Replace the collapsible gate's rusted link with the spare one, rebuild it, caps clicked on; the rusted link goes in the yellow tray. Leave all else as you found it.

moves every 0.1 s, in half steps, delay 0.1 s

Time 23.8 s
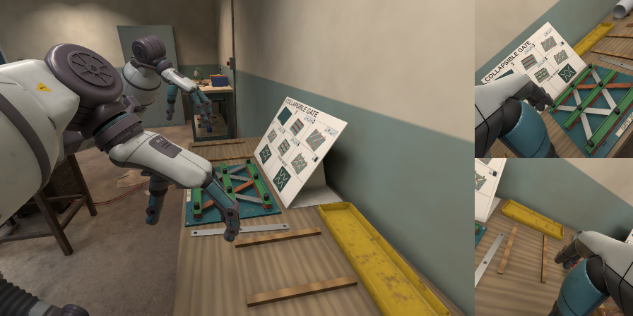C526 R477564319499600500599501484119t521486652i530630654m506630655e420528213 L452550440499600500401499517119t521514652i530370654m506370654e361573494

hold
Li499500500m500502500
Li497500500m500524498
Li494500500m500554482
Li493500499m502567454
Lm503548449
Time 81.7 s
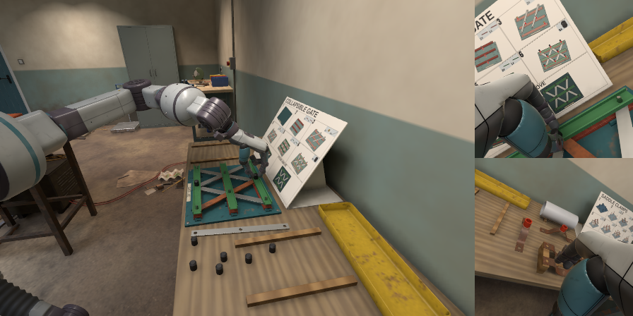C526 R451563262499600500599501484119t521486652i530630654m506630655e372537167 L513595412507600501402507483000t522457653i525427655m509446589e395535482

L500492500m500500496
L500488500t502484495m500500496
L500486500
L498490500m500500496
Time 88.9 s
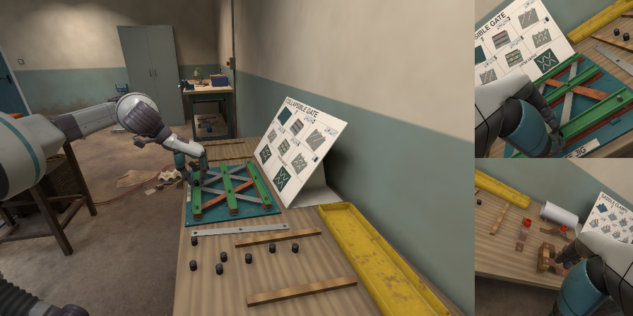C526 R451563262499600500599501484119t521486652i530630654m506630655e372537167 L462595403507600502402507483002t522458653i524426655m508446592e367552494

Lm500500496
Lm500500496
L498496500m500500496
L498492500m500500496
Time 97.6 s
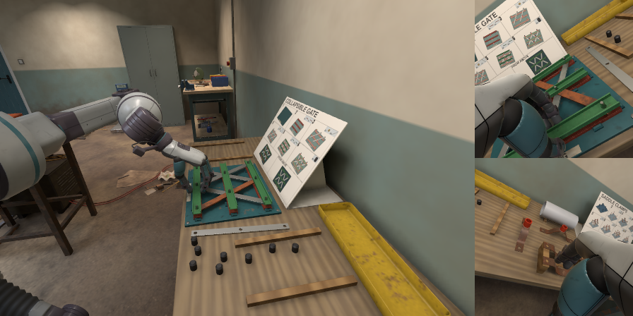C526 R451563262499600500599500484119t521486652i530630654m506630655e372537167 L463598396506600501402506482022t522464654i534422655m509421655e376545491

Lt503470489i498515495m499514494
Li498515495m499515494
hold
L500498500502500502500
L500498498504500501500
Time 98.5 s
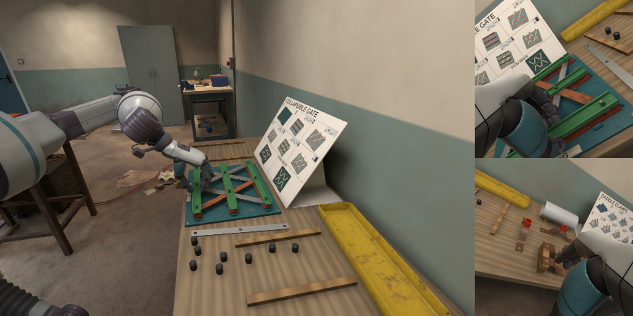C526 R451563262499600500599501484119t521486652i530630654m506630655e372537167 L463597395505600505402505483019t522462653i534423654m509422654e378543490

L500484500
L500480500
L500478500
L500476500
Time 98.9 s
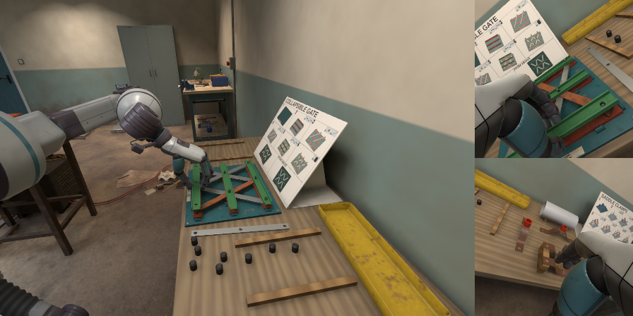C526 R451563262499600500599501484119t521486652i530630654m506630655e372537167 L463593395505600505402506483019t522462653i534423654m509422654e378542490

L500484500502500500500
hold
L500498500
hold
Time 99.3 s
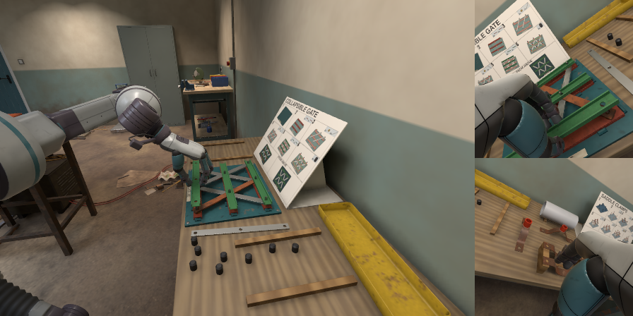C526 R451563262499600500599501484119t521486652i530630654m506630655e372537167 L463591395505600506402506483019t522462653i534423654m509422654e378541490

L498498502
L496496517
L494496535
L488496566
L484498593
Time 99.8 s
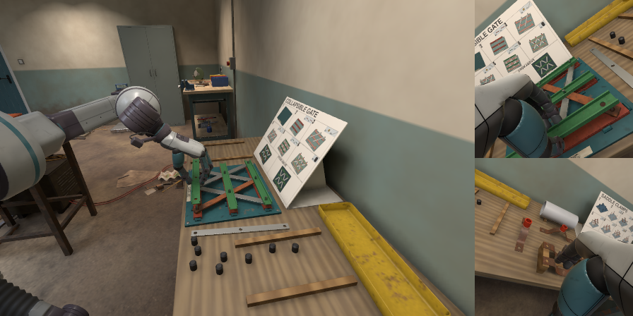C526 R451563262499600500599501484119t521486652i530630654m506630655e372537167 L462591401505600506402506483019t522462653i534423654m509422654e370548493

L480498611
L479498620e391602514
L478500622e394592504
L478500622e406582494
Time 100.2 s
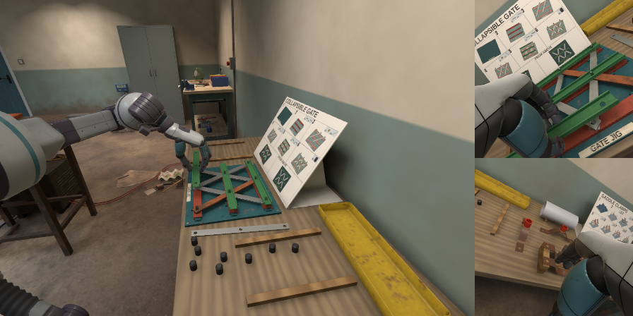C526 R451563262500600500599500484119t521486652i530630654m506630655e372537167 L458591425505600505402506483019t522462653i534423654m509422654e346570497

L479496620e414572491
L480498622
L480498622
L477500620
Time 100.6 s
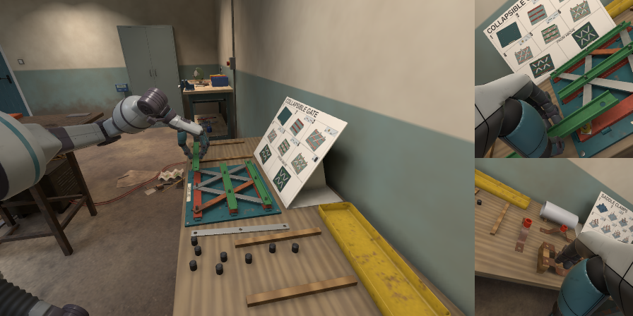C526 R451563262500600500599500484119t521486652i530630654m506630655e372537167 L453591452505600505402506483019t522462653i534423654m509422654e329585493

L479512614
L483526601e454528486
L489540568
L494546533
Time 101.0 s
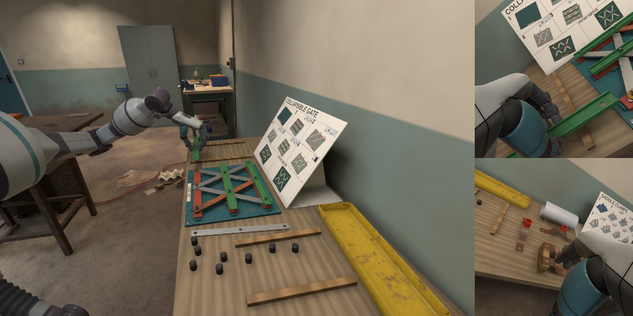C526 R451563262500600500599500484119t521486652i530630654m506630655e372537167 L449595475505600505402506483019t522462653i534423654m509422654e319593490

L499538508
L500524500
L500512498
L500502500502500500500
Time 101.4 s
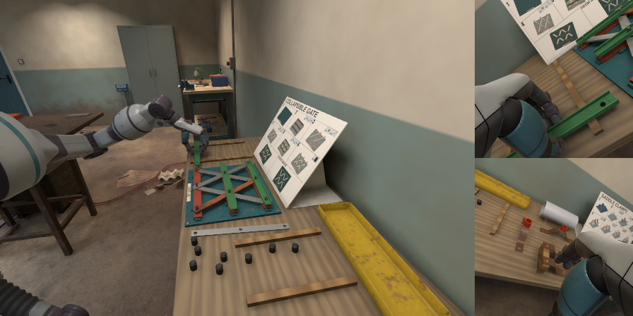C526 R451563262499600500599501484119t521486652i530630654m506630655e372537167 L448603478505600505402506483019t522462653i534423654m509422654e317595489

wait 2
L500500498t503476492i498512496m499512495
L500502498t501491498i499505499m500505499
L500502500t500501500i500499500m500499500
hold
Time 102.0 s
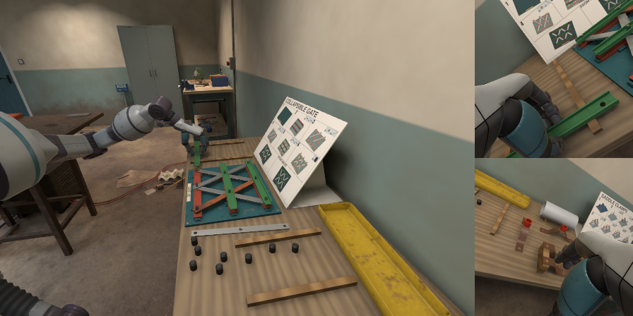C526 R451563262499600500599501484119t521486652i530630654m506630655e372537167 L448603478505600506402506483023t522464653i534421654m509421655e317595489

Li500499500
L500500500t500500499i500499500m500499500
L500484500t500502500i500498500m500497500
L501466496t500507500i500493500m500493500
L511450476
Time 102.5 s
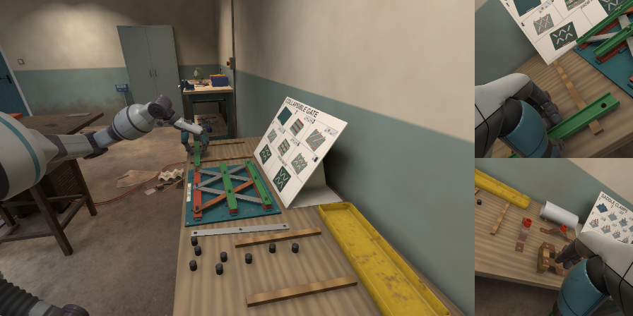C526 R451563262499600500599501484119t521486652i530630654m506630655e372537167 L448599477505600506402506483028t522466653i534418654m509418655e318594489

L526446452t500504500i500496500
L544460422498500500500
L557482398
L564496387498500500500e580428522
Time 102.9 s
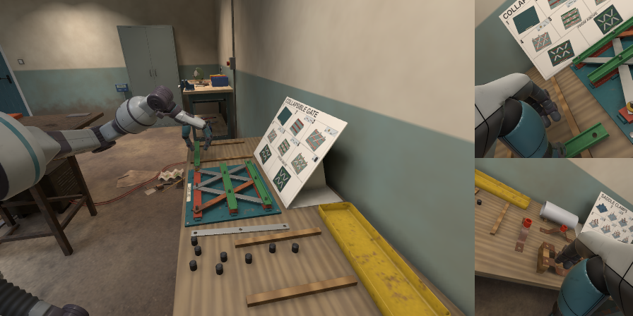C526 R451563262499600500599501484119t521486652i530630654m506630655e372537167 L459591459505600505402505483036t521470653i534414654m509414655e332585494

L566498385496500499500e587416517
L563500383
L561502383
L564500385496500499500
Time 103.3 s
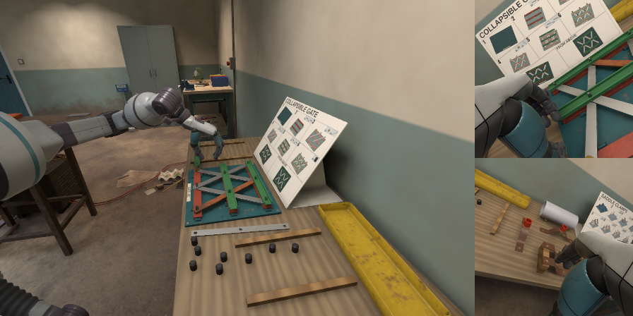C526 R451563262499600500599500484119t521486652i530630654m506630655e372537167 L471591436505600504402505482036t521470653i534414654m509413655e352565496

L564500385
L560502391496502499500
L554504402
L539508428
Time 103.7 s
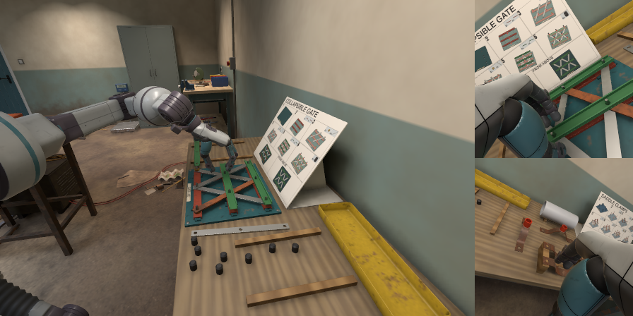C526 R451563262499600500599501484119t521486652i530630654m506630655e372537167 L484591413505600502402505483036t521470653i534414654m509413655e375544491

L522512455498500498500
L510510481
hold
hold
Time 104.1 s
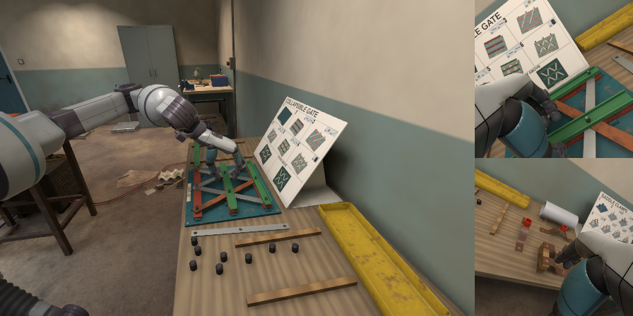C526 R451563262499600500599501484119t521486652i530630654m506630655e372537167 L487593407505600501402505482036t521470653i534414654m509413655e381539489

hold
L502516500t500499500i500501500m500502500
L504530499t500496500i500504500m500505500
L504526499498500498500m500505500
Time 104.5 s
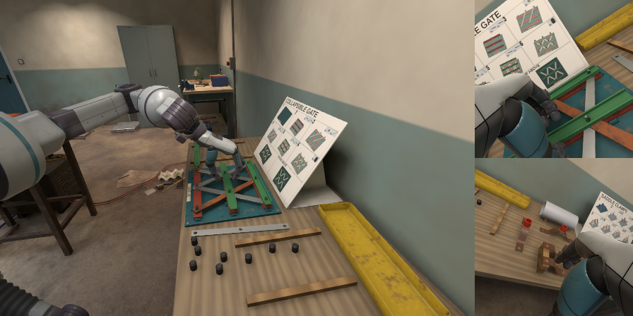C526 R451563262499600500599500484119t521486652i530630654m506630655e372537167 L488596407505600501402506483034t522469653i534415654m509415655e381540489

L500512500t500496500i500504500m500505500
Lt500497500i500504500m500505500
L500500500t500497500i500504500m500505500
Lt500497500i500504500m500501499
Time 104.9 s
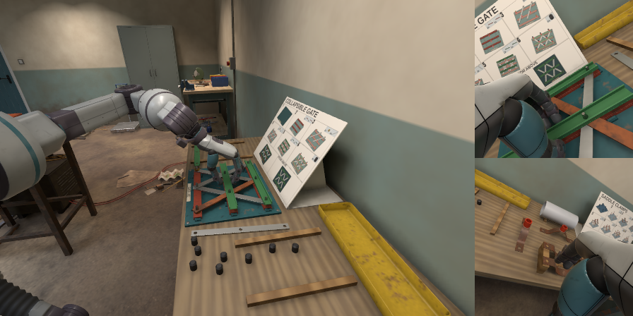C526 R451563262500600500599500484119t521486652i530630654m506630655e372537167 L488598407506600500402506482024t522465653i534420654m509421655e381541489

Lt500497500i500505500m500500499
Li500502500m500503499
Lt501485496i499507498m499510497
Lt502474491i498512495m499514495
Lt503470489i498514495m499515494
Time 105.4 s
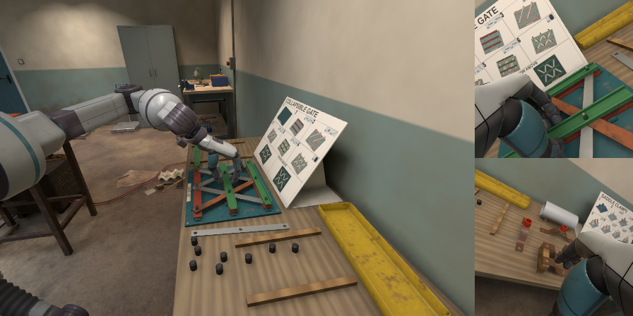C526 R451563262499600500599501484119t521486652i530630654m506630655e372537167 L488598407506600500402506483019t522462653i534423654m509423654e381541489

Lt503470489i498515495m499516494
L500498500
L500496500
L500494500
L500490500
L500488500
L500484500
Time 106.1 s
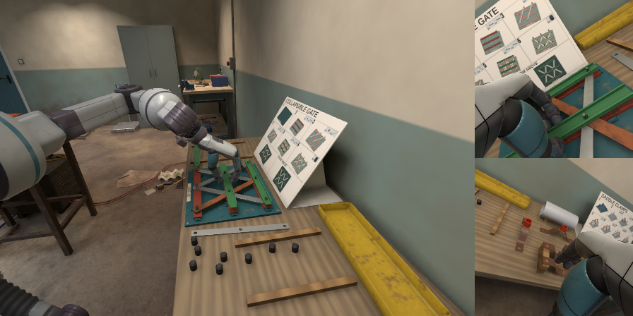C526 R451563262499600500599501484119t521486652i530630654m506630655e372537167 L488597407506600500402506483019t522462653i534423654m509423655e381540489

L500480500e502506500
L498478500e500504500
L498478500
hold
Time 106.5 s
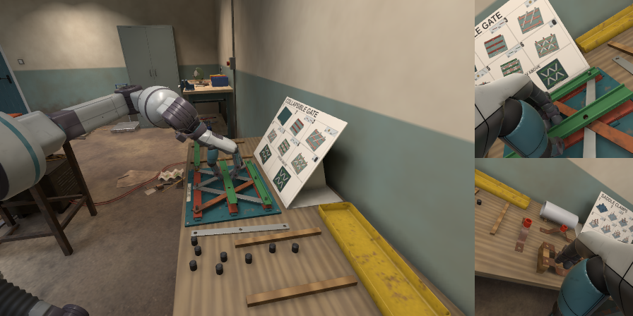C526 R451563262499600500599501484119t521486652i530630654m506630655e372537167 L488593407506600500402506482019t522462653i534423654m509423655e381541489

L500494500
hold
hold
L496496519
L493494541
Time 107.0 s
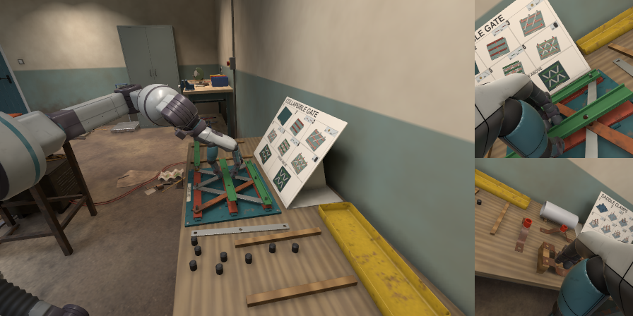C526 R451563262499600500599501484119t521486652i530630654m506630655e372537167 L488592407506600500402506483019t522462653i534423654m509423655e379541490

L487496570
L484498595502500500500
L480500611
L479500620
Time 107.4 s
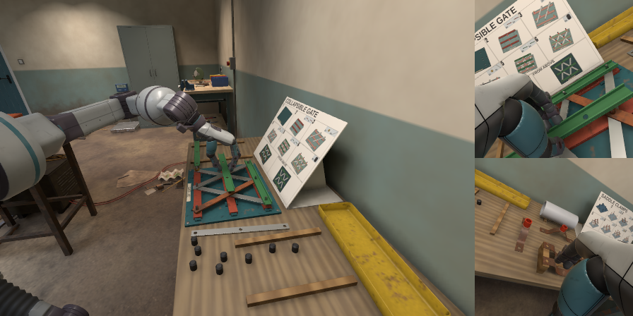C526 R451563262499600500599501484119t521486652i530630654m506630655e372537167 L485591424506600501402506483019t522462653i534423654m509423655e365554495

L480498622
L480498622502500502500e434560507
L482498621e438550504
L482500621502500500500e445550499
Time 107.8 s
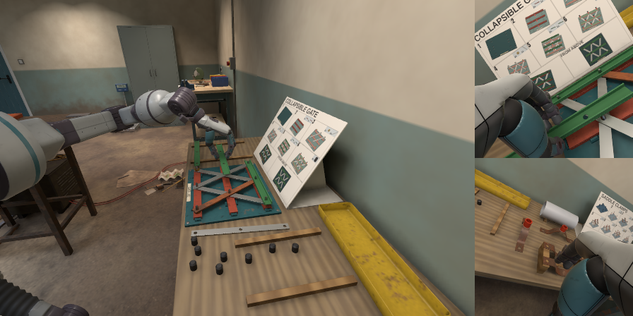C526 R451563262500600500599500484119t521486652i530630654m506630655e372537167 L480591451506600501402506483019t522462653i534423654m509423655e350568496

L479498620e449544499
L479502620502500500500
L481514613
L484526597
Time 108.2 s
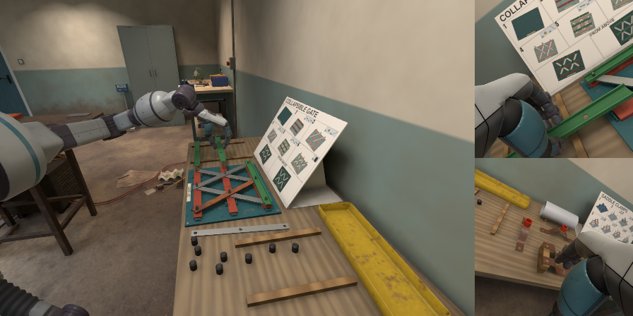C526 R451563262500600500599500484119t521486652i530630654m506630655e372537167 L475592480506600502402506483019t522462653i534423654m509423655e340577496

L490542562
L496548529
L499538508
L500522500502500500500t504471489m499516492
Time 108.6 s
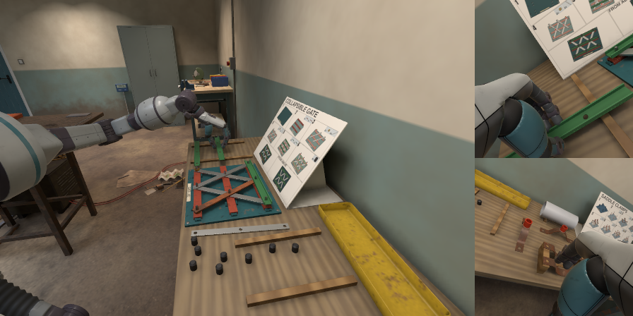C526 R451563262500600500599500484119t521486652i530630654m506630655e372537167 L474601489506600502402506483019t522462653i534423654m509423655e336581495

L500508498
L500508498
hold
hold
